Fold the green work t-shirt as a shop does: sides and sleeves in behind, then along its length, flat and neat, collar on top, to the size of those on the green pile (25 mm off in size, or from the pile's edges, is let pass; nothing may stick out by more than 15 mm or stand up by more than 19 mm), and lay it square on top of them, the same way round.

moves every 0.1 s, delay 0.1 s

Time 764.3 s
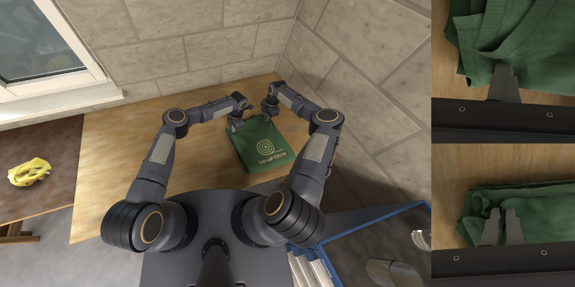C561 R576693398502600495538495408007e594611329 L527693378502600495538495407000e463619336 E498561

R500500497500501500497 L500500498
hold
Re500506501
hold
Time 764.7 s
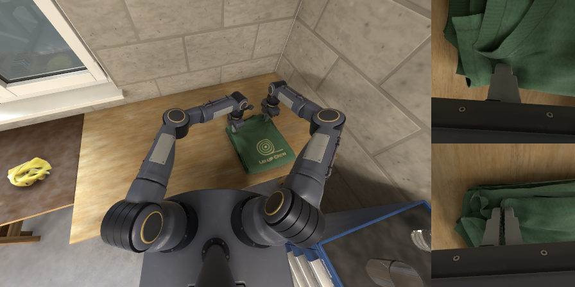C561 R576693398502600495538495408004e595611328 L527693378502600495538495407000e463619337 E498561

hold
R500500499500500500507
R499501499
hold
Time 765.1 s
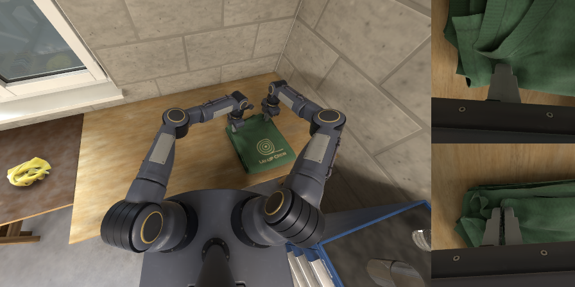C561 R577693398502600495538494408004e595611328 L527693378502600495538495407000e463618337 E498561

hold
hold
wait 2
L499497498
L499495498
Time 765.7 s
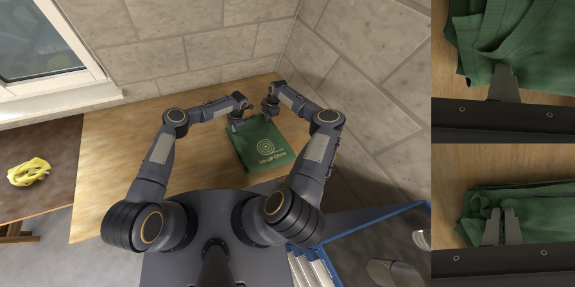C561 R577693398502600495538494408005e595611328 L527693378502600495538495407000e463618337 E498561

L499496499
hold
hold
hold
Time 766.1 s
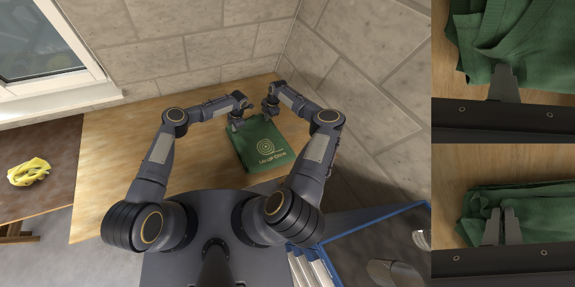C561 R576693398502600495538494408005e595611328 L527691378502600495538495407000e463617337 E498561

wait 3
L499498500500500500530
L498498502499500499500
L498499503497500499500
L497500503497499499500
L498501501498500499500
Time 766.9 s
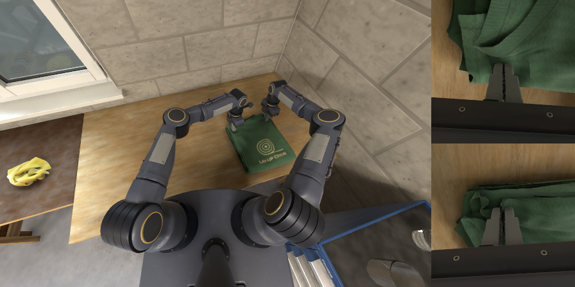C561 R577693398502600495538494408005e595611328 L527691379503600492538492408008e464618336 E498561

L498502499498500499500
L499503499
L500503499
L499503499
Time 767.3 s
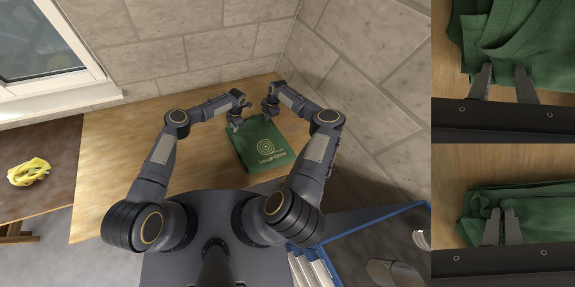C561 R576693398502600495538494408005e595611328 L526692380504599490538489408030e465619336 E498561

L499502499
hold
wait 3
L499501498500500499497
L499501498499500499500
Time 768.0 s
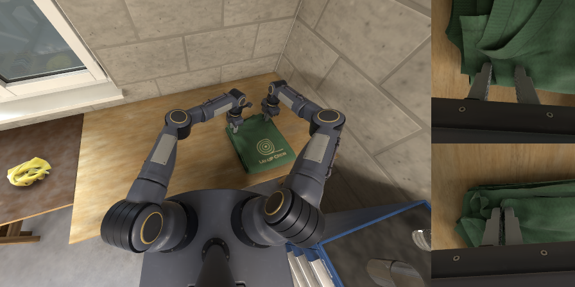C561 R577693398502600495538494408005e595611328 L526693380504599490538490408030e465619336 E498561

L500501497
L500501497499500500497
L500501497
L500501497499500499497
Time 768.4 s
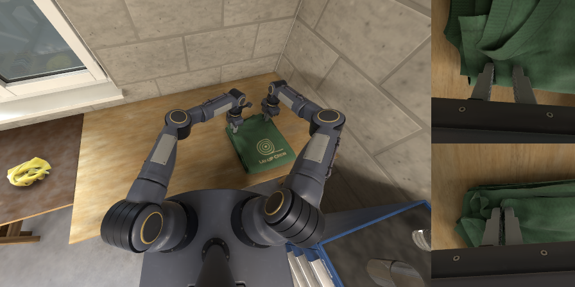C561 R576693398502600495538494408005e595611328 L527693379504599489538488408024e465619336 E498561

L500501496
L500501497499500500497
L500500497
L500500497500500500497
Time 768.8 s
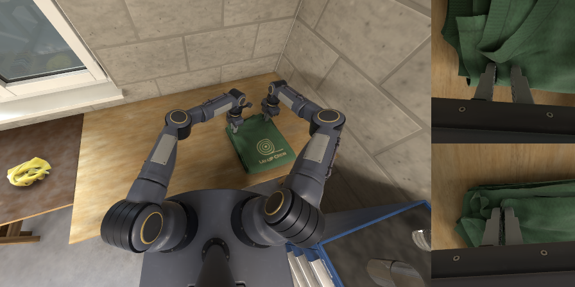C561 R577693398502600495538494408005e595611328 L527693379504599488538487408020e465620336 E498561

L499501497
L499501497501500500497
L500500497
L500500497501500500497
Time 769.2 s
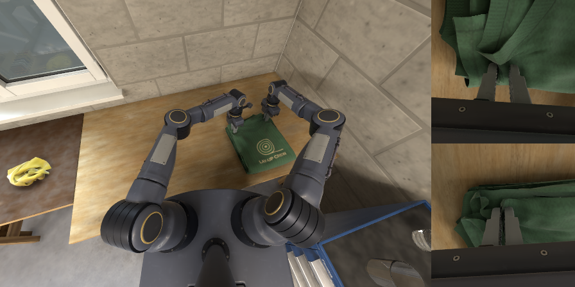C561 R576693398502600495538494408005e595611328 L527693378504599488538488408015e465619336 E498561

L500501497502500500500
L499501497502500501497
L500500497502500501500
L500500497503500501497e500503501
